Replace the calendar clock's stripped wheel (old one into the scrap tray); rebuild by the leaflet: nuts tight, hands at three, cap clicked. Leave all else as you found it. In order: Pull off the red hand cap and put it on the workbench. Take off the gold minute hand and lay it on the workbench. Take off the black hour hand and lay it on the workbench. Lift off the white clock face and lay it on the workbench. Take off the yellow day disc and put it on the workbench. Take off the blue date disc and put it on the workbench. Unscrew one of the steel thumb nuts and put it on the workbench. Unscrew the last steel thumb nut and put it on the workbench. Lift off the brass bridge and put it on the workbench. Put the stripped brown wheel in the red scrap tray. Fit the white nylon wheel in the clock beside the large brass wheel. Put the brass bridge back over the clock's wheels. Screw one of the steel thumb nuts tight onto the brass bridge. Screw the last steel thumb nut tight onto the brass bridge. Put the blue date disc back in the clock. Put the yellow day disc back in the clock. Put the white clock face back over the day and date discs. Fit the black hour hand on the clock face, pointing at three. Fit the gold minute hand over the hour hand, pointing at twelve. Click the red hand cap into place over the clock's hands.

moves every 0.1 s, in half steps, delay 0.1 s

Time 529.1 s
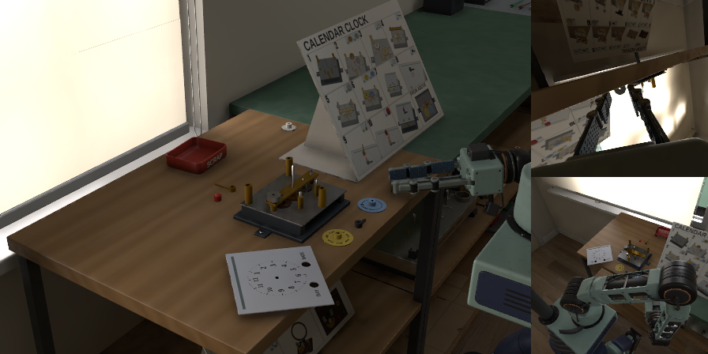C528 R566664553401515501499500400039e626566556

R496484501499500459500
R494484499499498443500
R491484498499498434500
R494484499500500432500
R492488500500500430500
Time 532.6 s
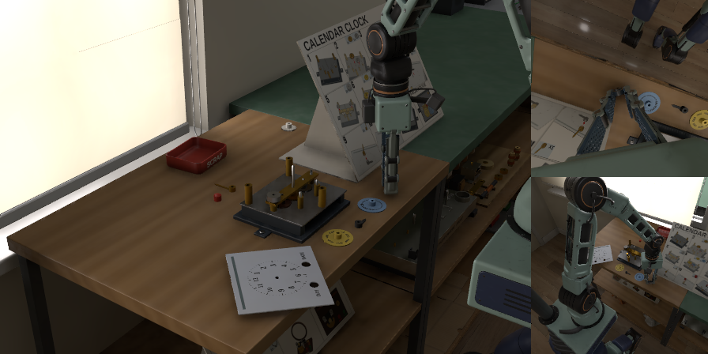C528 R560664551507600500499500400022e578526500

R504480499500500518500
R504488501500500525500
R504494501498500535500
R506496501499500546500
R508496500500500551500
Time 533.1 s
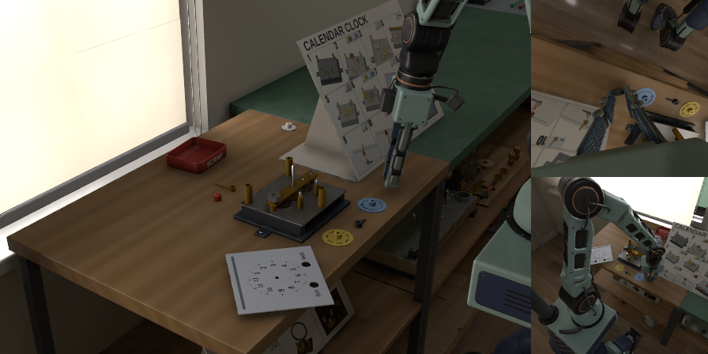C528 R560660551482598499499499400022e590522500

R506498501500500553500
R506500501500500553500
R506502501501498557500
R506502501501498566500
R507506503501500572500
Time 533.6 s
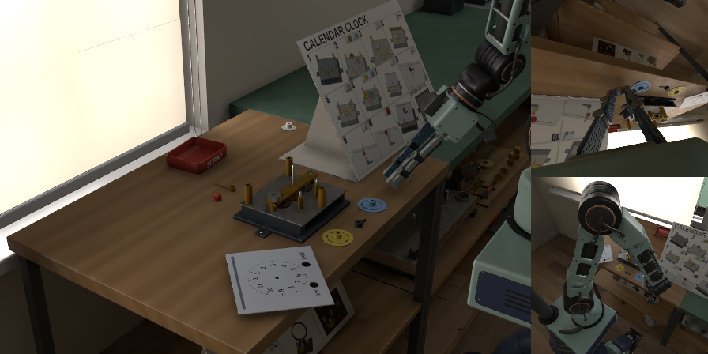C528 R562660551436577500500499400022e602524512

R509508504501500572500
R509510502502500567500
R508510498500500562500
R505512497500500545500
R503514497502500524500
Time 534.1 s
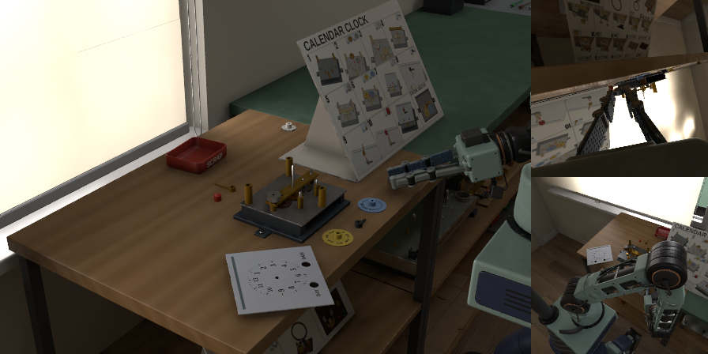C528 R565663552403525501499499400022e622554549

R501516498
R500516498
R500512500
hold
hold
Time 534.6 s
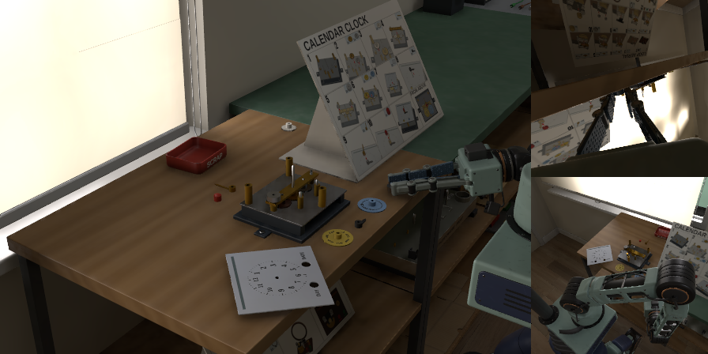C528 R565666552402519501499500400022e627565555

hold
hold
R500502500
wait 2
R500502500500500500514
hold
